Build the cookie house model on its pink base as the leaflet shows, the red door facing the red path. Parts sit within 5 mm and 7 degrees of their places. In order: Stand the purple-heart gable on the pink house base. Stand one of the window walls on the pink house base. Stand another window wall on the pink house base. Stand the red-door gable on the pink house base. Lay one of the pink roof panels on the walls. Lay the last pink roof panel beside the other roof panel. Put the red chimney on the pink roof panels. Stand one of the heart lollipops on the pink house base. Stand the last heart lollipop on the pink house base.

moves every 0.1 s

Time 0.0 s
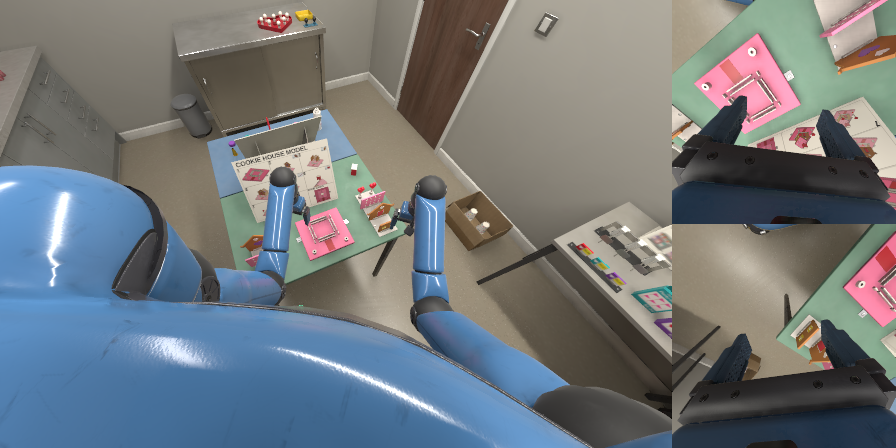C561 R565679342500600500405500531094e561646266 L463691360500600500405500531094e457651283

hold
B501499503
B504495510
B508490520
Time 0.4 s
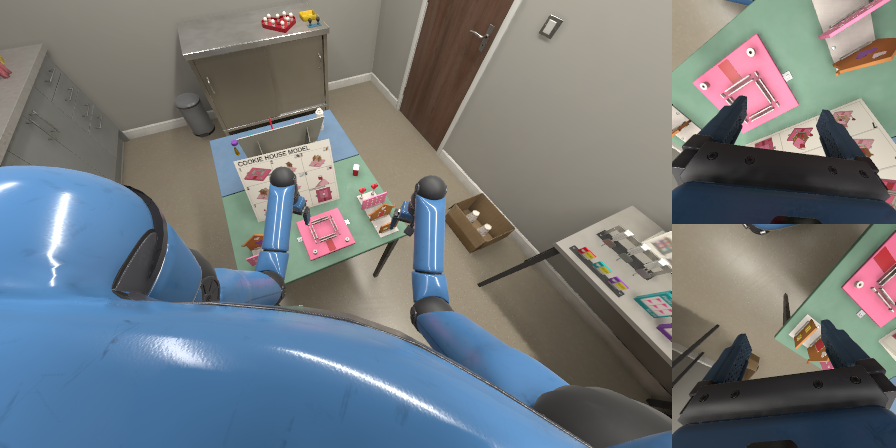C561 R565679342500600500405500531094e561646266 L463691361500600500405500531094e458651283

B512485531
B516480540
L502500501 B519476548
B522473556
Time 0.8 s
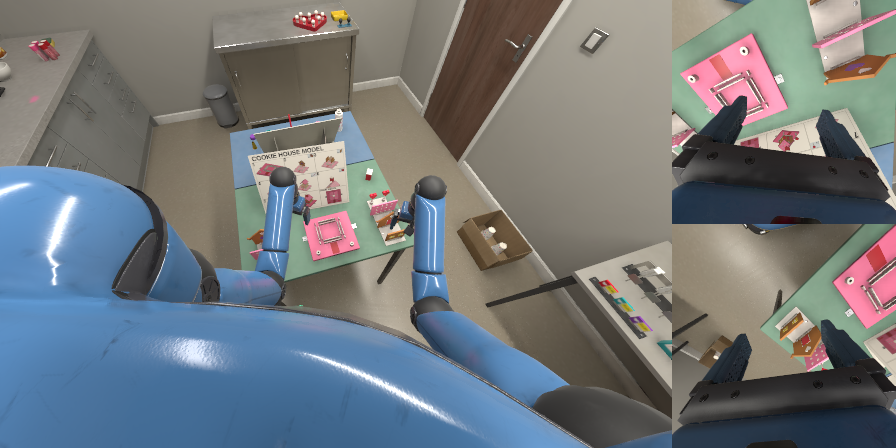C561 R565679342500600500405500531094e560646265 L463691361500600500405500531094e457651283

B525471563
B528468569
B530466573
B531464576
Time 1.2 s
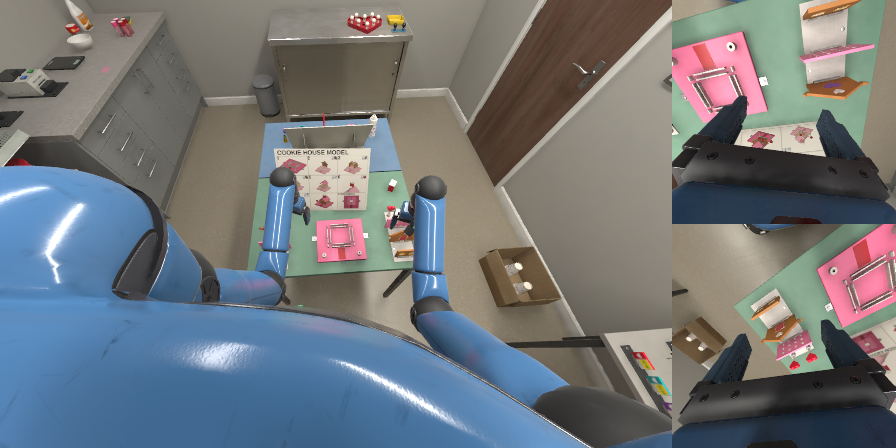C561 R565679342500600500405500531094e560646264 L463691361500600500405500531094e457651284

B531464577
B532464578
B531465576
B530465574
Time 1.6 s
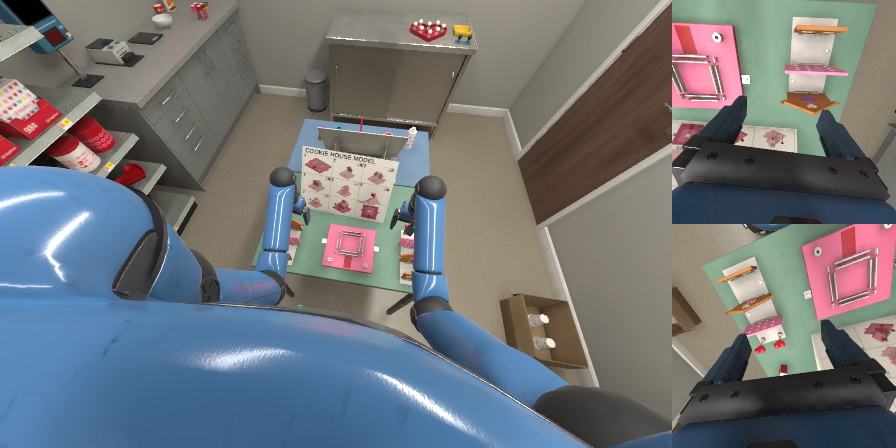C561 R565679342500600500405500531094e559646264 L462691361500600500405500531094e456651284

B528467570
B526470565
B523473557
B520476551
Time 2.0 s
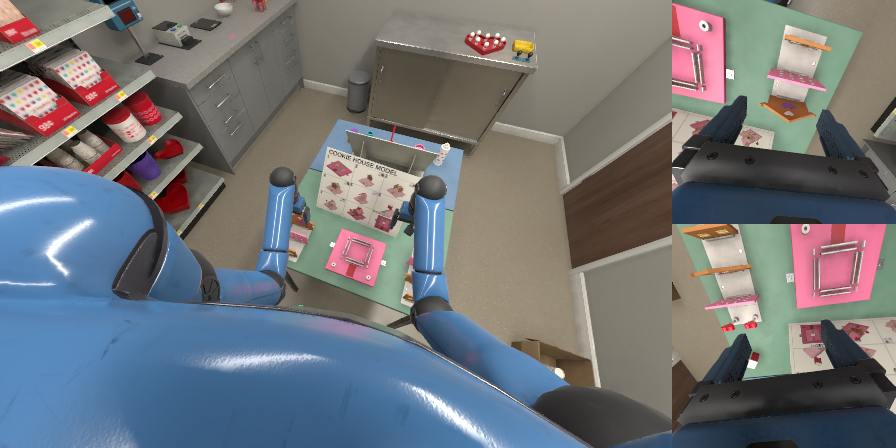C561 R565680342500600500405500531094e559646264 L462691360500600500405500531094e456651283

B516480543
B513484533
B509488523
B505493514
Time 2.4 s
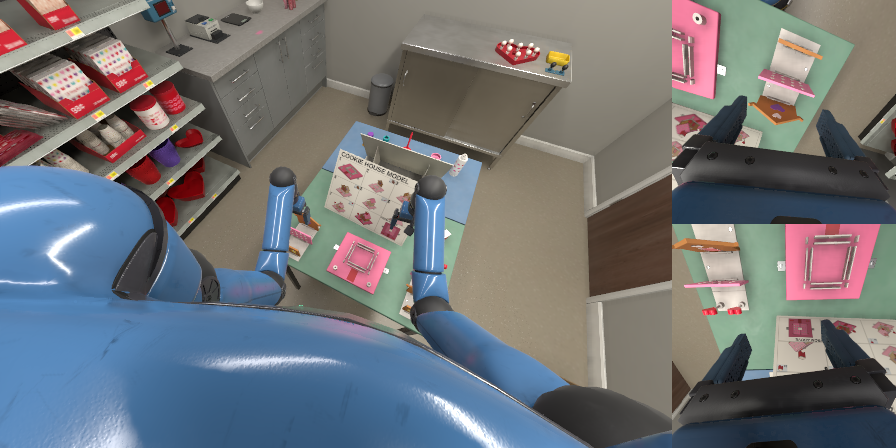C561 R565680342500600500405500531094e560646266 L462691360500600500405500531094e457651283

hold
hold
hold
hold
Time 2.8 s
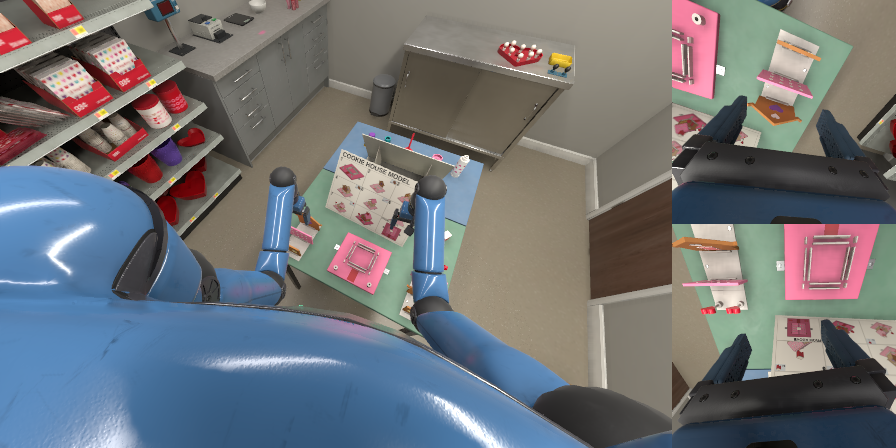C561 R565679342500600500405500531094e561646267 L463691361500600500405500531094e458651283

hold
R501500500
hold
hold
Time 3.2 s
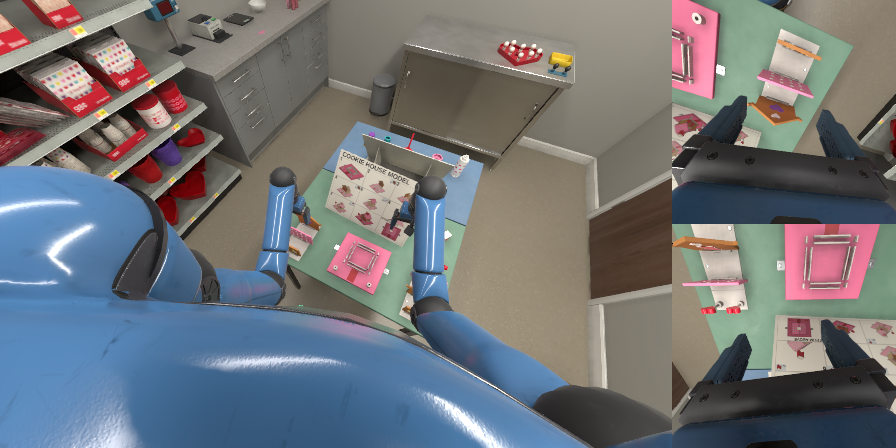C561 R565679342500600500405500531094e560646266 L463691360500600500405500531094e457651283

hold
hold
R500504500e500504500 L500504500e500504500
R500512500e500512500 L500512500e500512500
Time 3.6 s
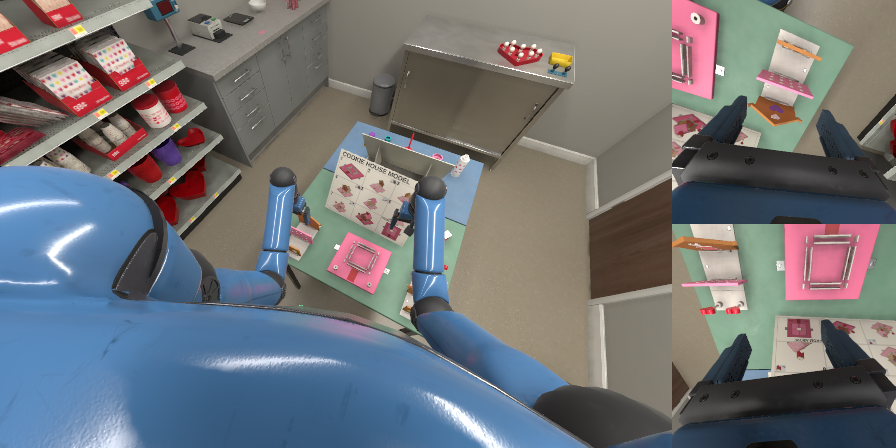C561 R565680342500600500405500531094e561645266 L463692361500600500405500531094e457651283

R500518500e500519500 L500518500e500519500
R500520500e500521500 L500520500e500521500
R500517500e500518500 L500517500e500519500
R500510500e500511500 L500510500e500512500
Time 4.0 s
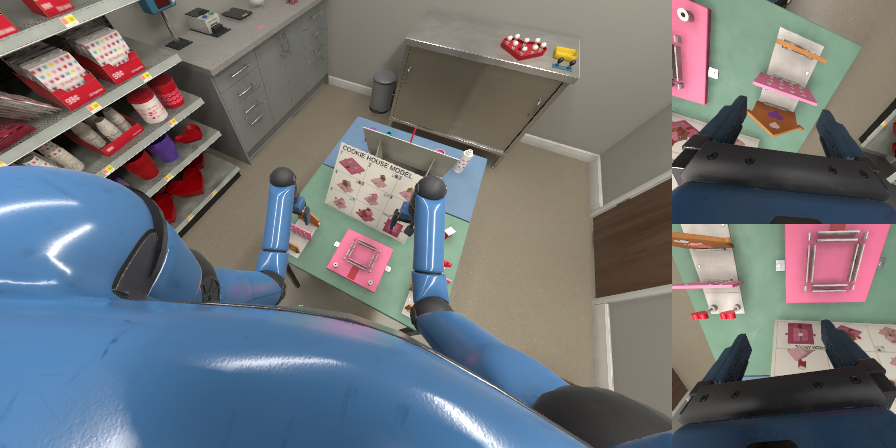C561 R565679342500600500405500531094e561645266 L463691360500600500405500531094e457651283

hold
hold
hold
hold
hold
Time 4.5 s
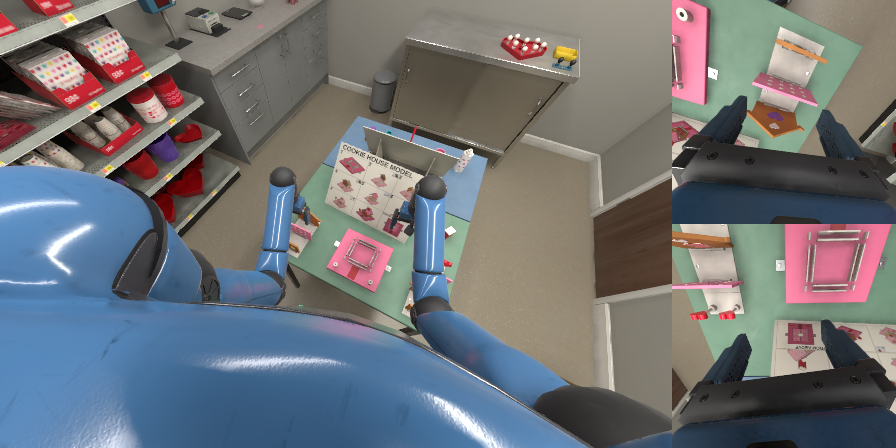C561 R565679342500600500405500531094e561646266 L463691361500600500405500531094e457651283

R503504488501496500460 L500496501500505500460
R505508475502490500460 L501493502500512500460
R508512462503482499460 L503492505500519500460
R511515454504476499500 L505493508500525500460
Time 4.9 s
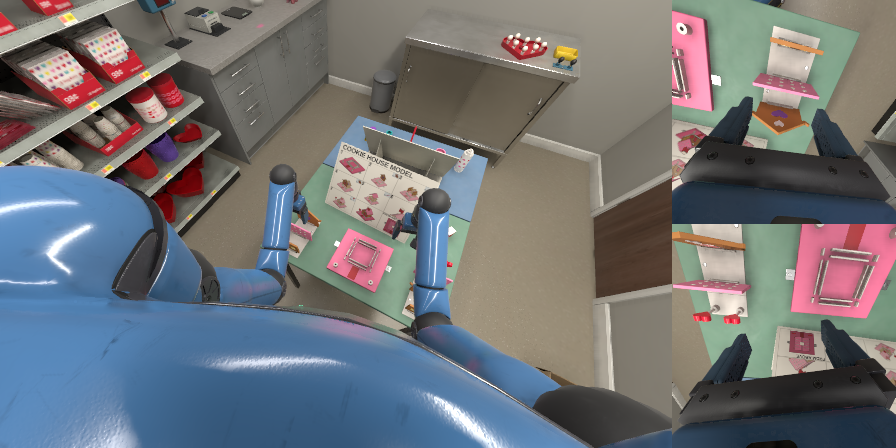C561 R567683332500600503401500515093e561650255 L463689362500600500412500547073e458651284

R511516453503473498500 L505497510500528500460
R510515456501471497460 L505501511500529500473
R509514460500471497467 L504503511500529500500
R508514461500471498500 L504504511500529500500
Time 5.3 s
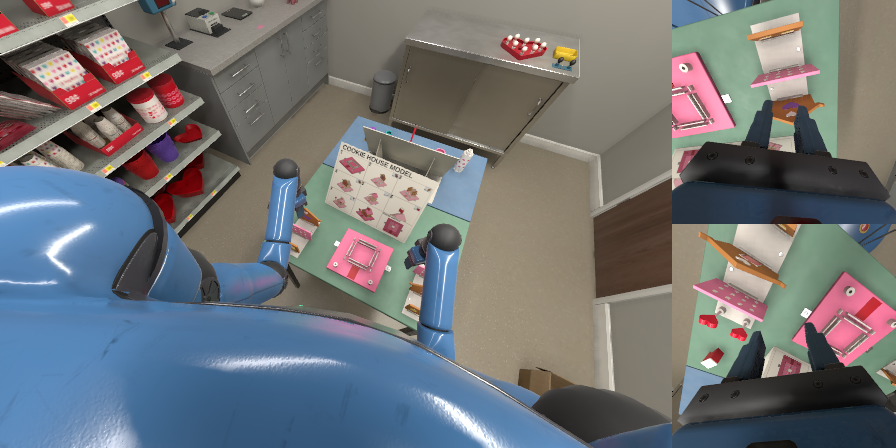C561 R572689313501600507404503472054e559654233 L465689367500600500440500580031e458650290

R509514460499471498500 L504504510500529500500
R509513459498471498500 L504504508501529500500
R509513457498471498500 L504504508501529500500
R509515456497472498500 L504505509500529500500
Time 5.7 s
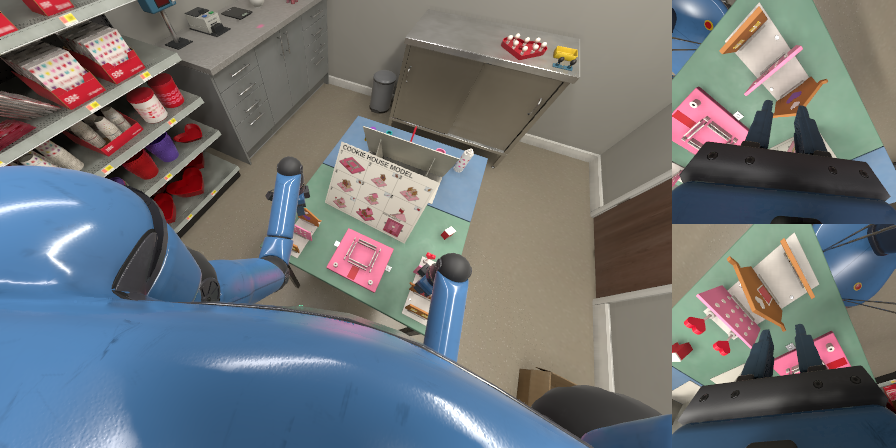C561 R576695294501600506426504433031e555653215 L467691371500600500482500598031e459648293

R508518460496476499500 L504505510500529500500
R507520468497481500500 L504506510500529500500
R504523479497486500500 L504507511500529500500
R502523490497490500500 L505507511501526500500
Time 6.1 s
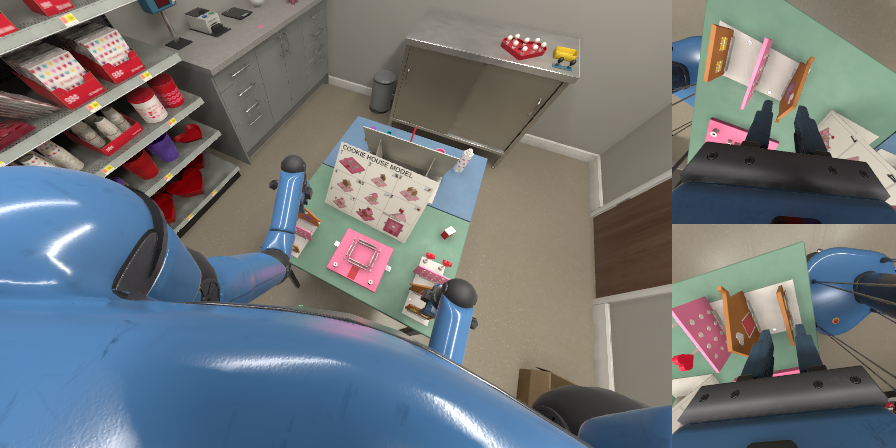C561 R579704280500600501450501414031e549651206 L469694375500600500526500596031e460647297

R501514496 L504505509501519500500
R501504499500499500500 L503504506500513500500
L502502503500507500500
R499499500500500500500
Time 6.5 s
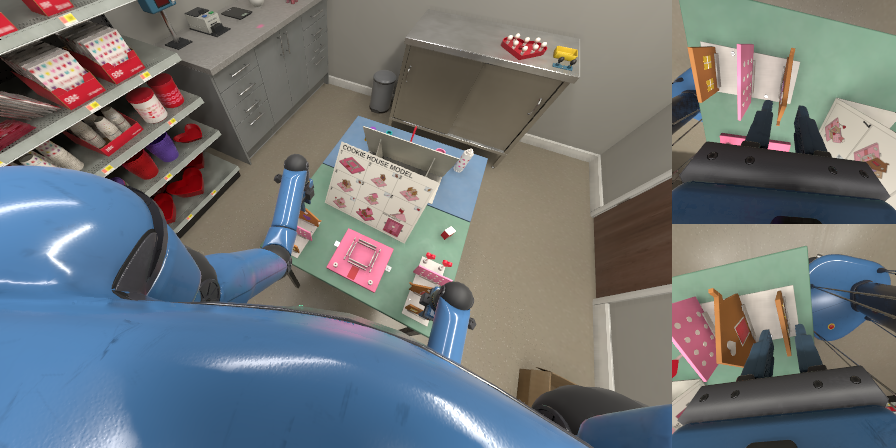C561 R579708279500600500454500411031e549651205 L470696378500600500547500588031e460646299

hold
R500499500
hold
hold
L500508500
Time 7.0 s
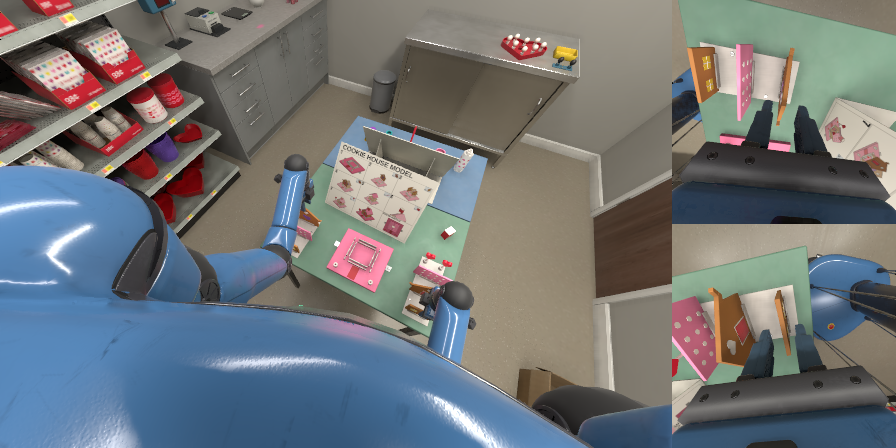C561 R579708279500600500454500411031e549651205 L470696378500600500547500588031e461646299

L499516500500499500500
L499518500
L500518500
L500517500
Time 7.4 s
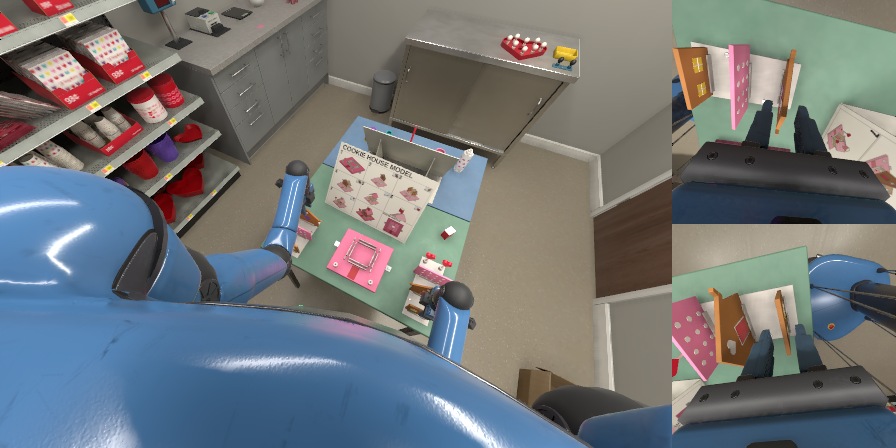C561 R579708279500600500454500411031e549651205 L470704379500600500546500589031e460646299

L500515500
L500509500
hold
hold
L500499499500500500469
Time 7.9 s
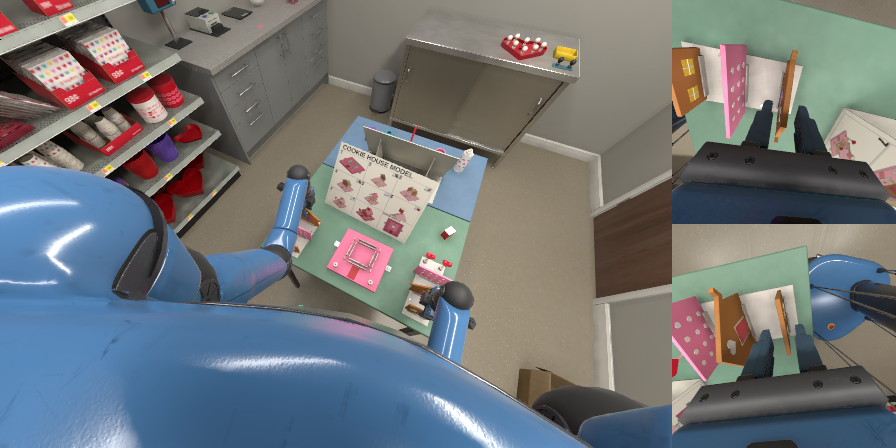C561 R579708279500600500454500411031e549651205 L470708379500600500546500589031e460646299

hold
hold
hold
hold
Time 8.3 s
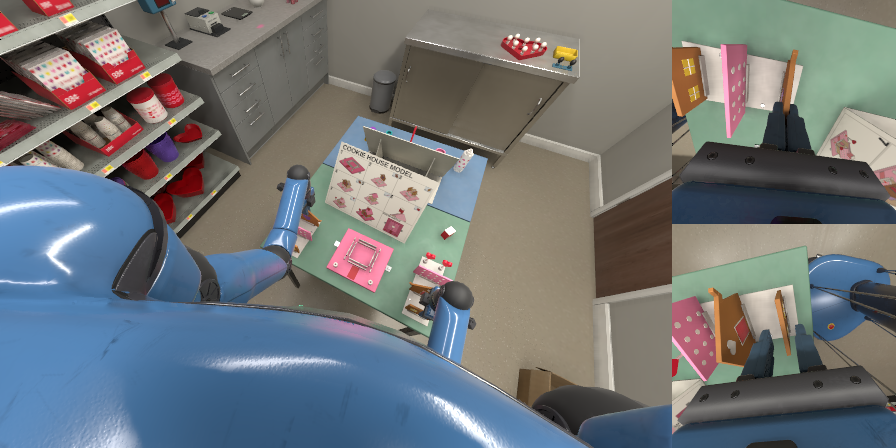C561 R579708279500600500454500411031e549651205 L470708378500600500546500589007e460646299

hold
L500498500
L500490500
L502481499
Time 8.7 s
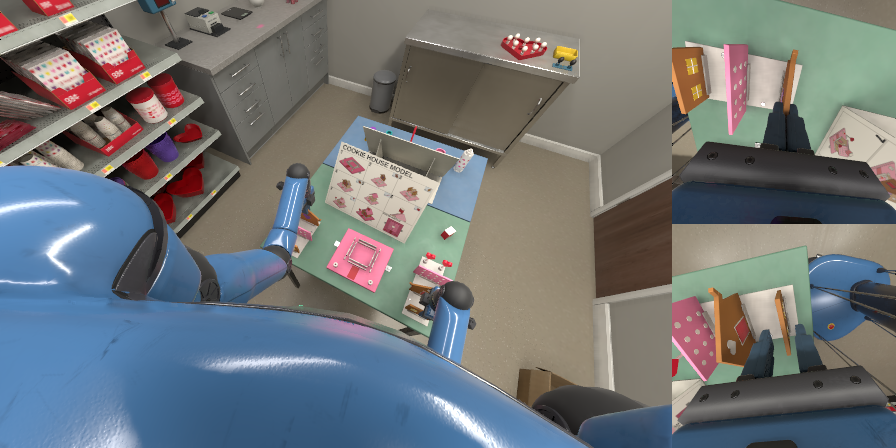C561 R579708279500600500454500411031e549651205 L470705378500600500546500589006e460646299

L511479495
L523481489
L537488482
L548494477
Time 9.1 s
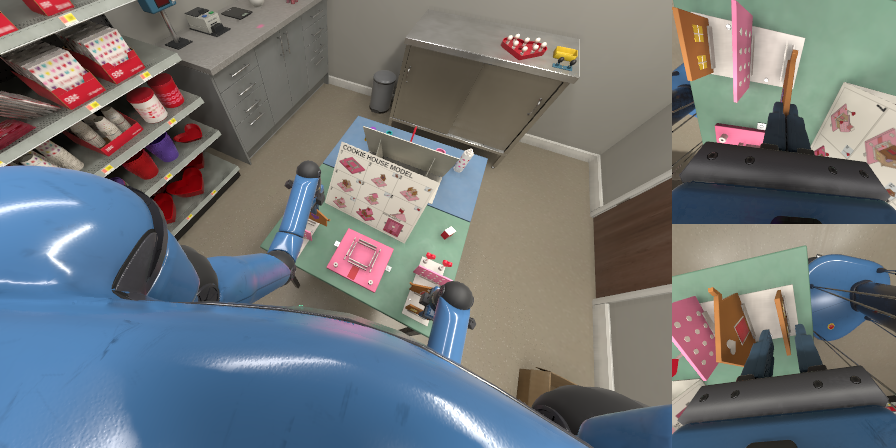C561 R579708279500600500454500411031e549651205 L483698372500600500546500589006e463647296

L553497475
L555499475
L555499475
L555499474
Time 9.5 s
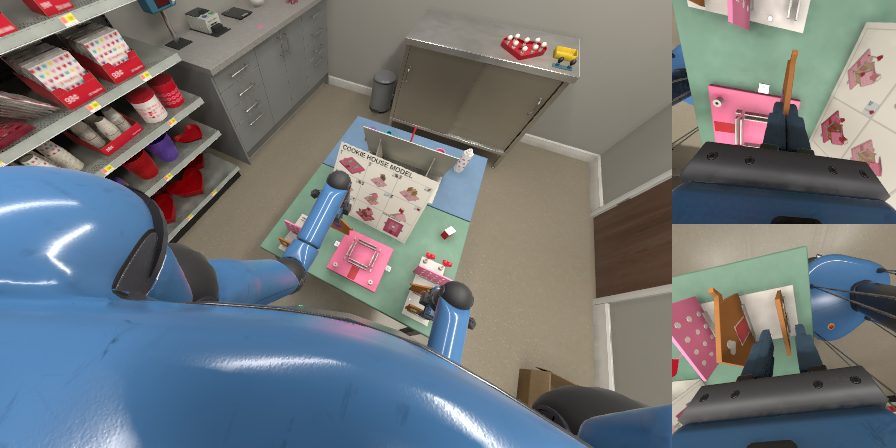C561 R579708279500600500454500411031e549651205 L507697361499600500546500589006e470648291

L555499474
L554498475
L549498477
L542500481
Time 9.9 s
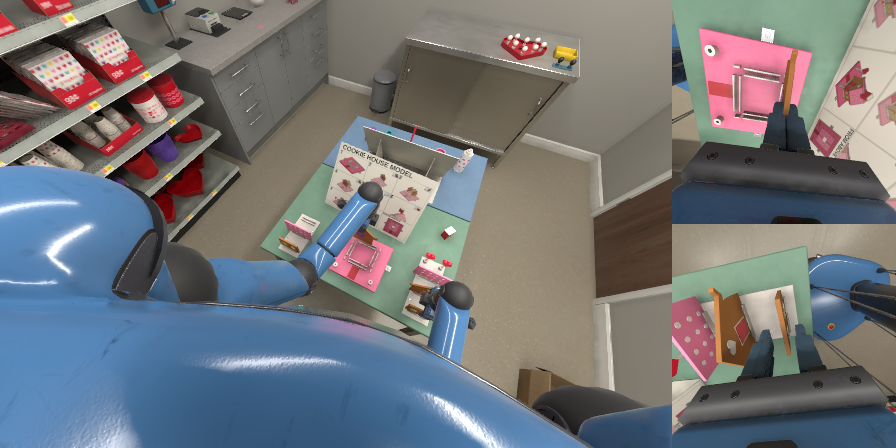C561 R579708279500600500454500411031e549651205 L530697351499600500546500589006e478647290

L528505488
L514510493
L505507497
hold
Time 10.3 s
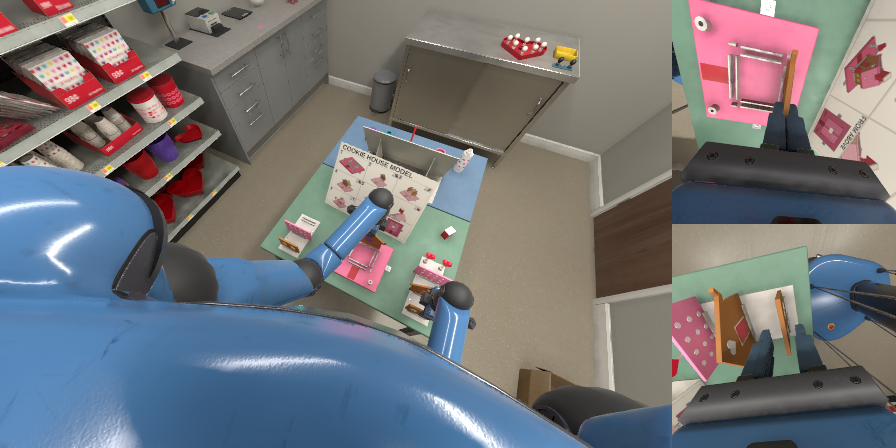C561 R579708279500600500454500411031e549651205 L536700348500600500546500589006e482646289

hold
hold
R500511500 L501503500500501500500
R500521500 L501507500
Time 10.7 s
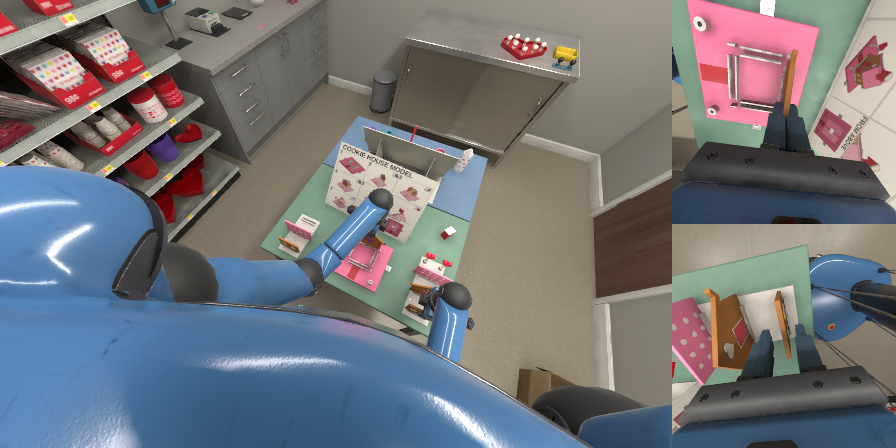C561 R579711279500600500454500411031e549651205 L536701348500600500547500588006e482646290

R499523500 L500508501
R499520500 L500508501
R500512500 L500508500
L500507500
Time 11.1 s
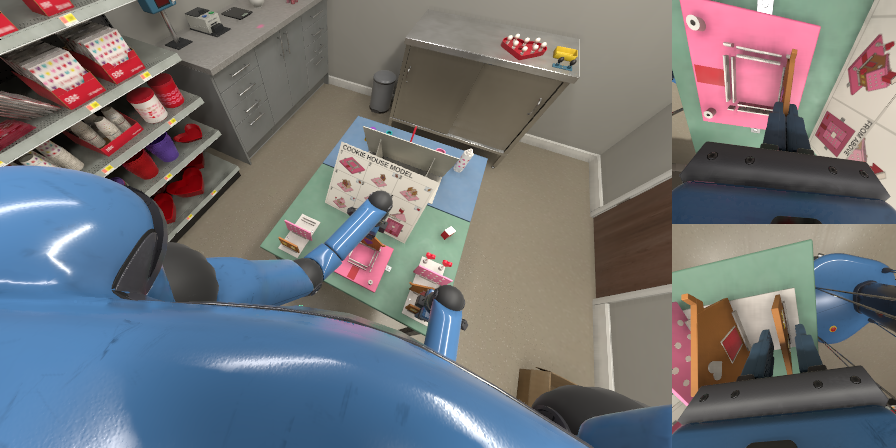C561 R579718279500600500454500411031e549651206 L537704348500600500547500588006e482645290

R500500500 L499507499
hold
hold
L499506500500500500500
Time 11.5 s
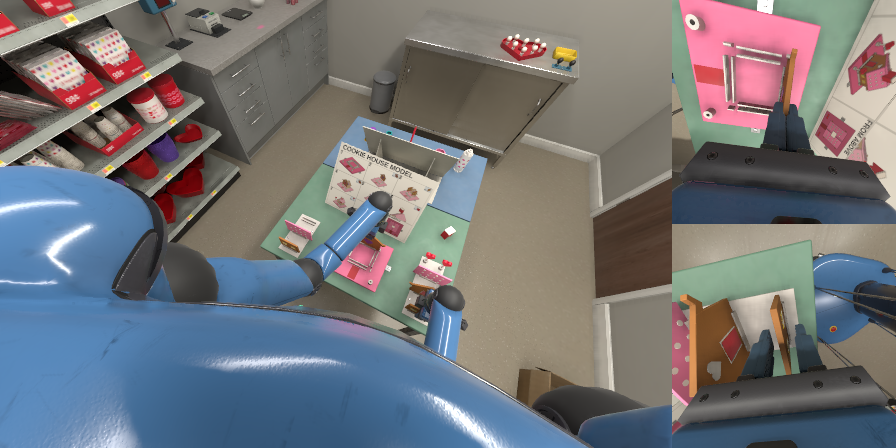C561 R579718280500600500454500411031e549651206 L537704349500600500547500588006e482645290

hold
hold
hold
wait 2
R501500502
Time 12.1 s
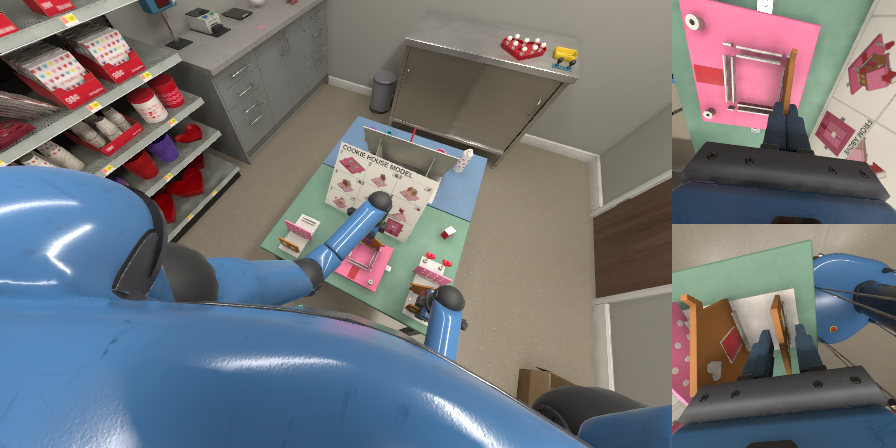C561 R579718280500600500454500411031e549651206 L537704349500600501547499588006e482646290

hold
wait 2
L499503500
L499498500
L500493500
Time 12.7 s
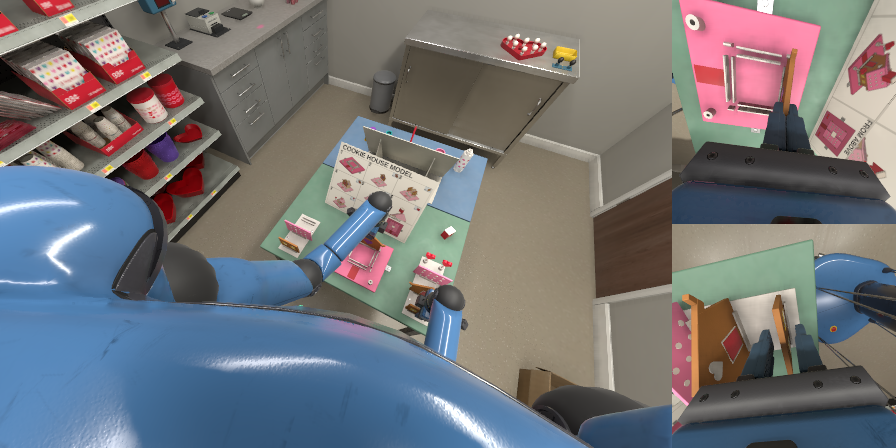C561 R579718280500600500454500411031e549651206 L536704348500600501547499588006e482646289

L500489500
L500492500
hold
hold
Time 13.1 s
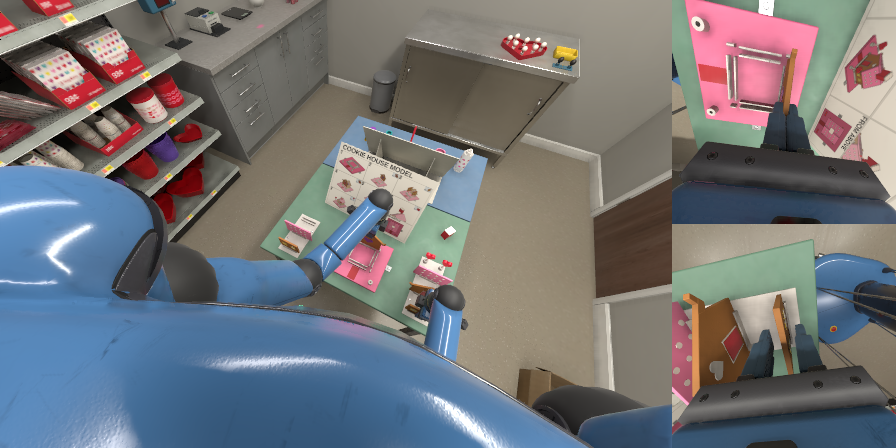C561 R579718280500600500454500411031e549651206 L536701348500600501547499588006e482646289

hold
L501505500
L501509500
L500510500
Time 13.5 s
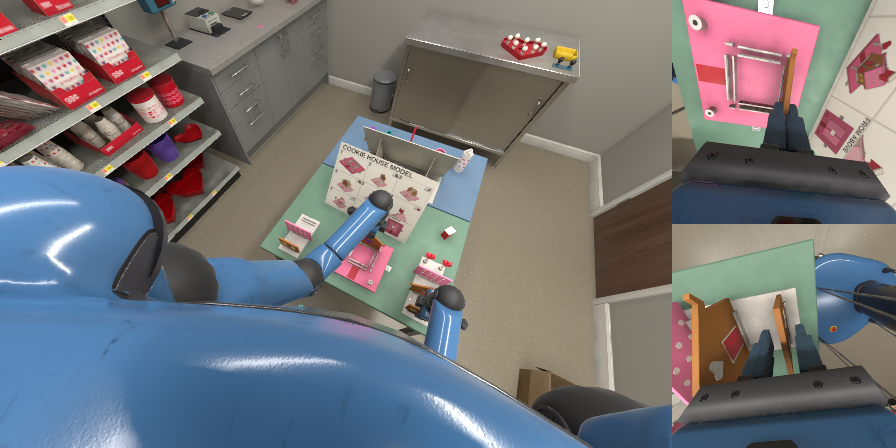C561 R579718279500600500454500411031e549651206 L537703348500600500547500588006e482646289

L500509500
L500506500
R500500501 L500507500501500500500
hold
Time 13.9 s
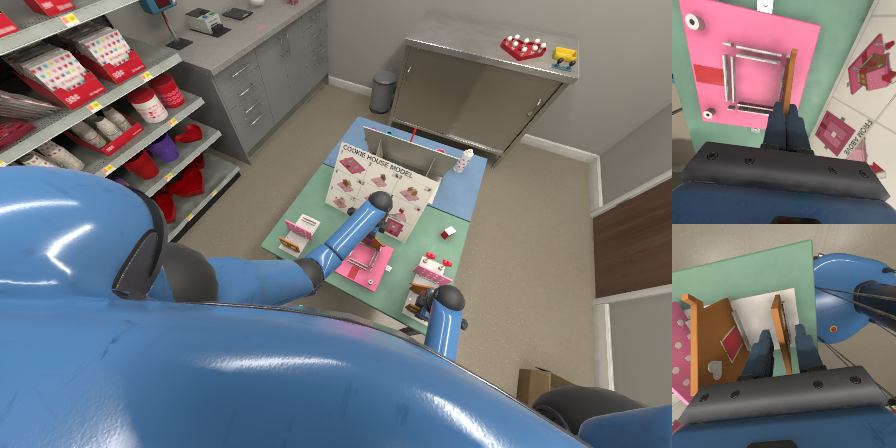C561 R580718280500600500454500411031e550651207 L537704349500600501547499588006e483645291

hold
L500503501
L500499500
L500494500
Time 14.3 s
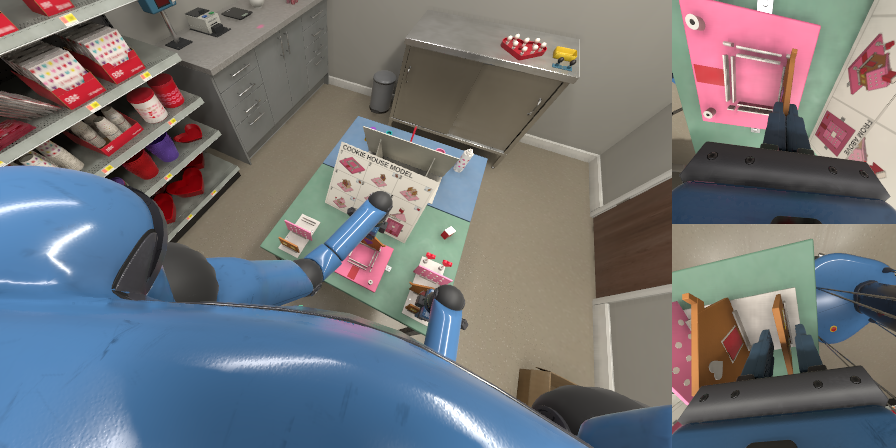C561 R579718280500600500454500411031e549651206 L537704348500600501547499588006e482646289

L500490501
L500492501
hold
hold
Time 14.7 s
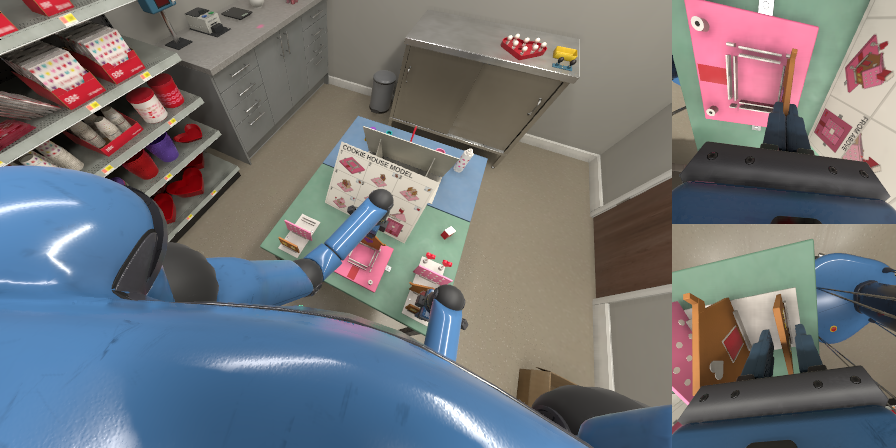C561 R579718280500600500454500411031e549651206 L537701348500600501547499588006e482645290

hold
L501504501
L501508500
L501510501
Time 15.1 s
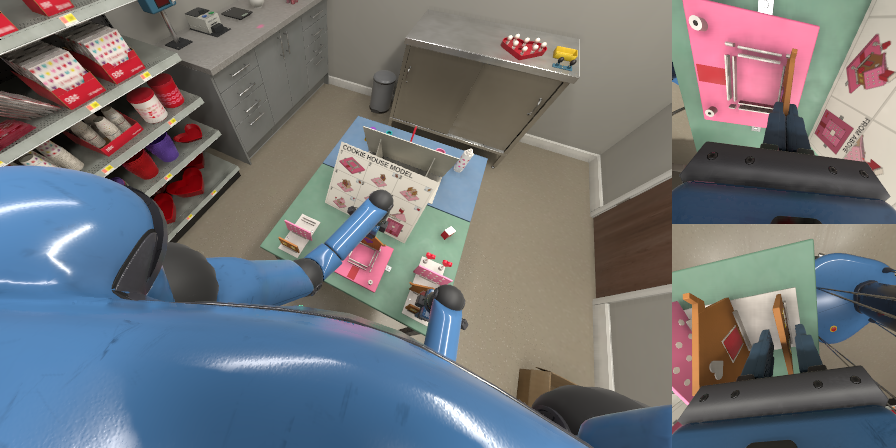C561 R579718280500600500454500411031e549651206 L537703348500600500547500588006e482645290

L500509501
L500506501
hold
hold
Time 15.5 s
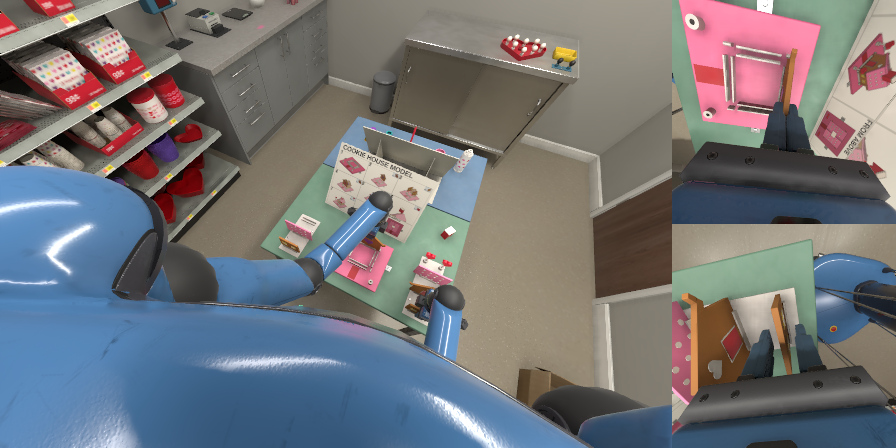C561 R580718280500600500454500411031e550651207 L537704349500600500547500588006e483645291

hold
L500503501
R501500501500500500469 L500500500501500500513
hold
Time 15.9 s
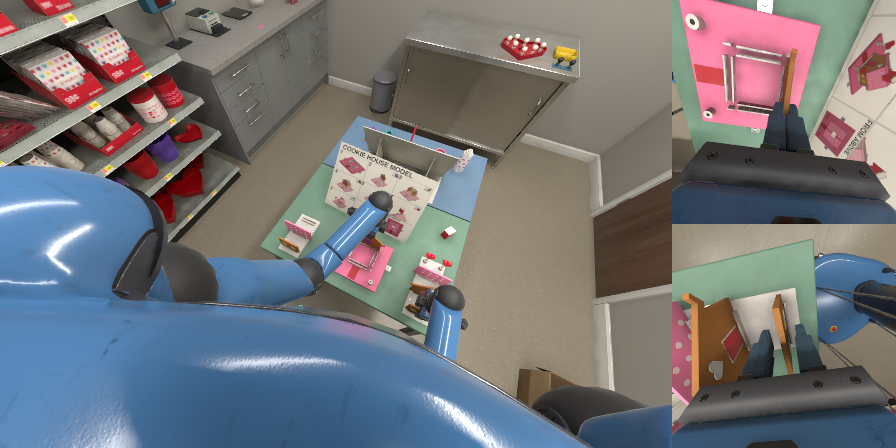C561 R579718280500600500454500411031e549651206 L537704348500600500547500588006e482645290

R500500500
hold
hold
hold
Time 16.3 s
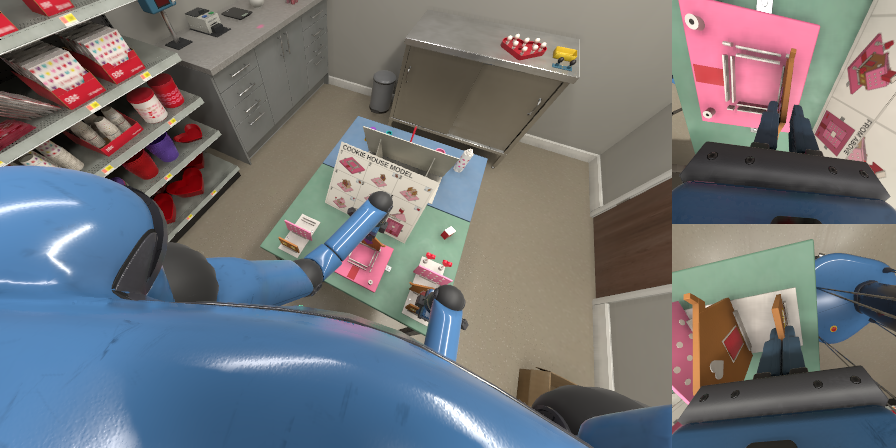C561 R579718280500600500454500411006e549651206 L537704348500600501547499588019e482646290

R500499500 L500498501
R500490500500501500500 L500490501
R498480502500503500500 L500481500
R492478511500508500500 L499475499
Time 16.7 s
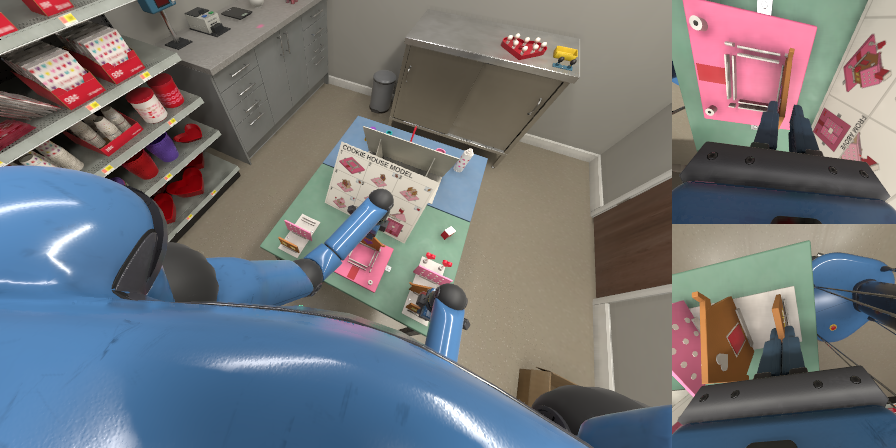C561 R579714280500600500452500412006e549651206 L537700348500600501547499588019e482645289

R485482521500515500500 L497473499500500500512
R479489529500522500500 L488479500
R475495534500527501500 L475488500
R475498534500530501500 L460498499
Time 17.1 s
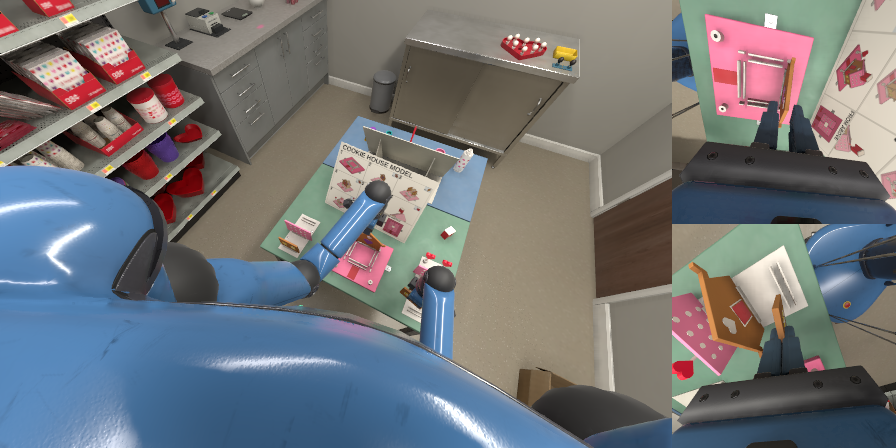C561 R570708292500600500427500432006e555653213 L531690348500600501547499588019e479647288

R476499532500531500500 L448506499
R477499531500531500500 L442510498
R478498529501530501500 L441511498
R478498529501530501500 L441512498
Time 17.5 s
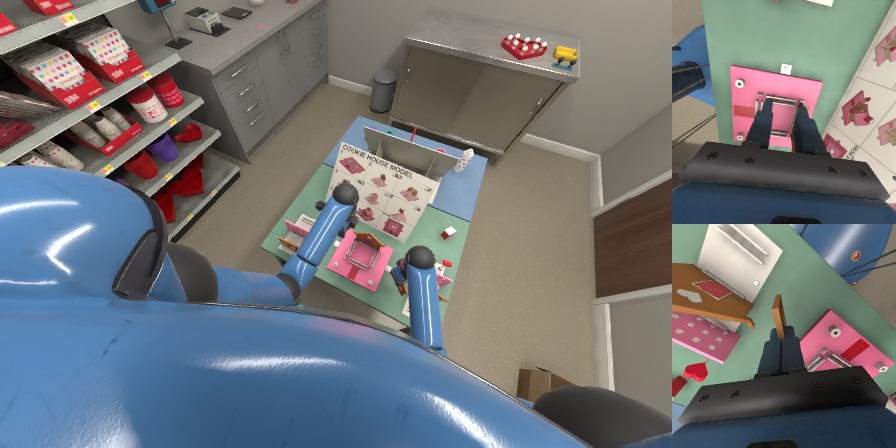C561 R560708306500600500404500473006e558654226 L507694347501600501547499588031e467652279

R478499530500531500500 L442512498
R477499532500531500500 L443512499
R476499533500530500500 L442512499
R476499534501527501500 L441512499
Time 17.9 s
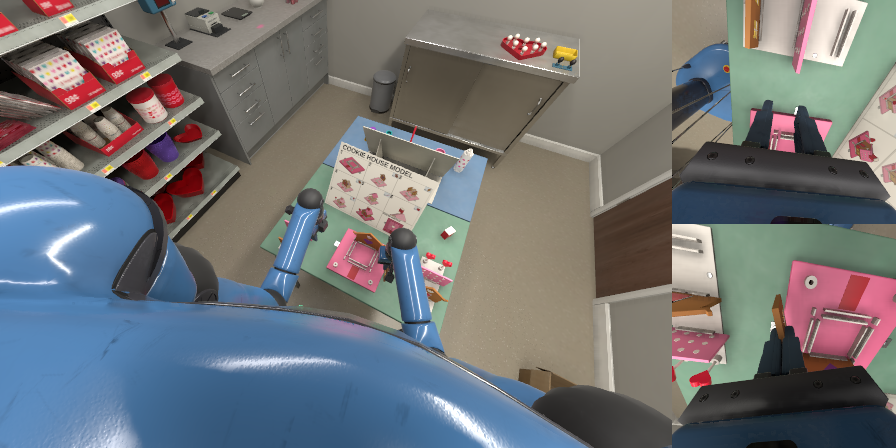C561 R549708320500600499402500519006e557653240 L480699347501600501547499588031e458654270

R477500532501523501500 L442511499
R483505522500517500500 L448510499500500501500
R490509512500511500500 L456510499
R496506505 L470512499
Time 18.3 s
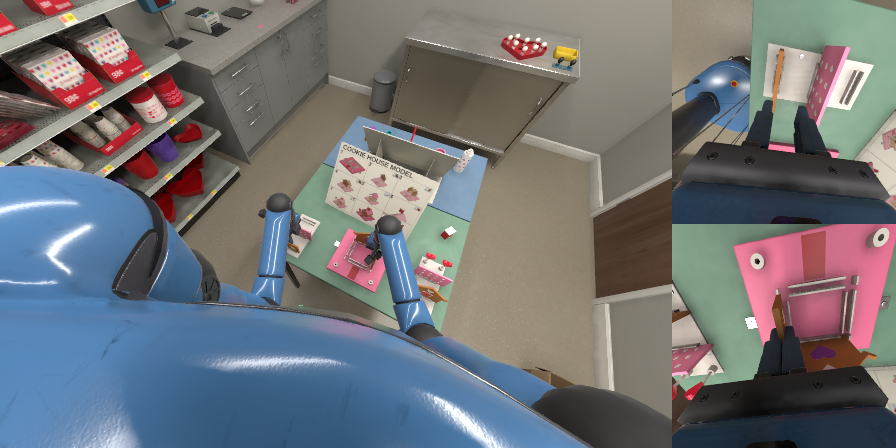C561 R542710330500600499411500545006e555651251 L458704346501600501547499588031e456654266

L484513500
L493508500
L498502500
R500500500
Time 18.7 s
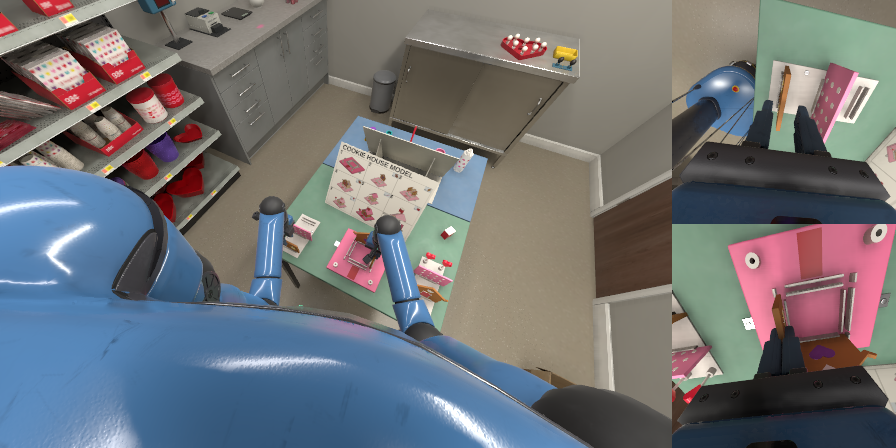C561 R541710330500600500411500546006e554651251 L453708346500600501547499588031e456654265

hold
R500500500
hold
hold
R500500499
L500500500
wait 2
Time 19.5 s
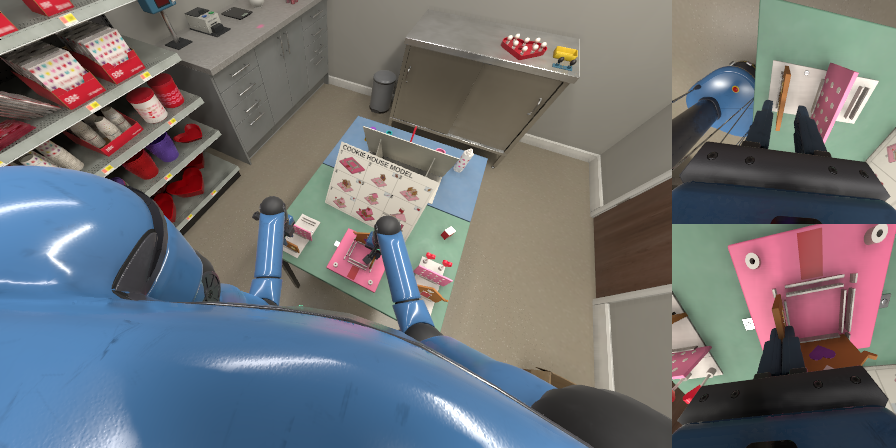C561 R542711330500600500411500546006e555651251 L453708346500600501547499588031e456654265

R500502501500501500500 L500511499499500500500
R501505503 L500521498
R501507503 L500523498
R500508501 L500521499
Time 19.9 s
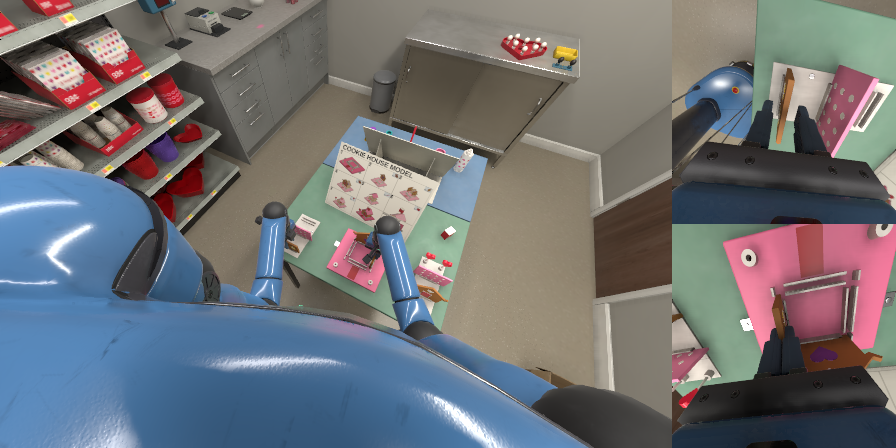C561 R542713331500600500411500546006e555651252 L453716345500600500547500588031e456654265

R500508500 L500513500
R500507500
R500503500
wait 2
R500500500500500500513 L500500500500499500469
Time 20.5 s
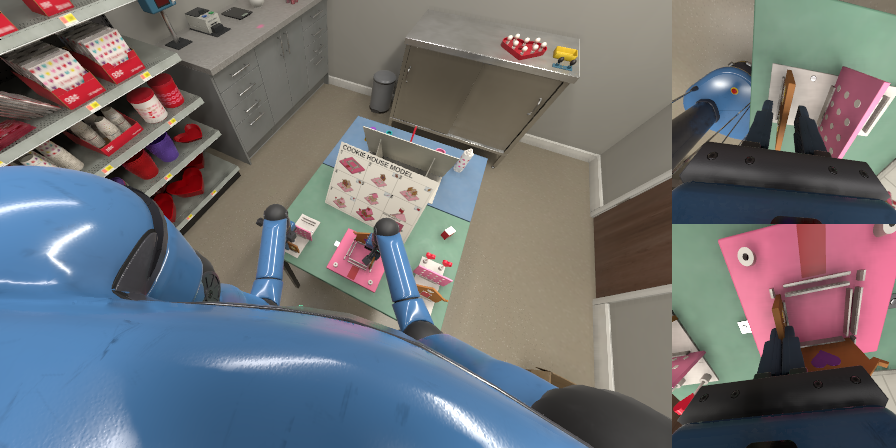C561 R542716331500600500411500546006e554651252 L453718345500600500547500588031e456654265

hold
hold
hold
hold
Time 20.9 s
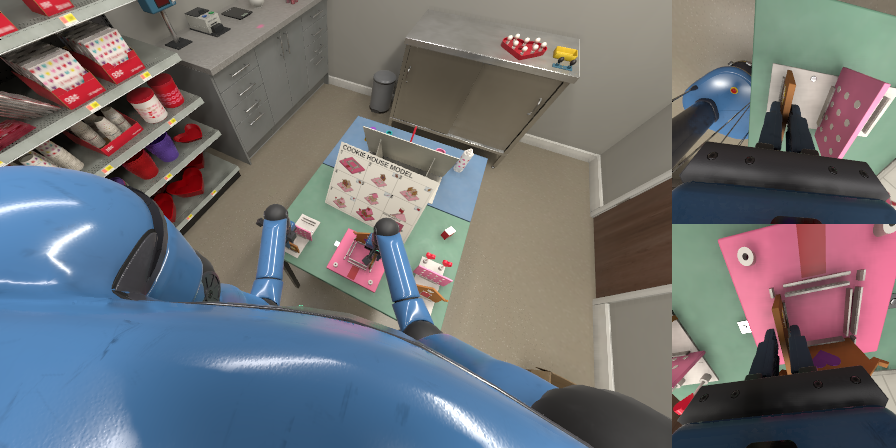C561 R542716331500600500411500546019e555651252 L453718345500600500546500589008e456654266

hold
hold
hold
R500495500 L500495499
R500486500 L500485499500499500500
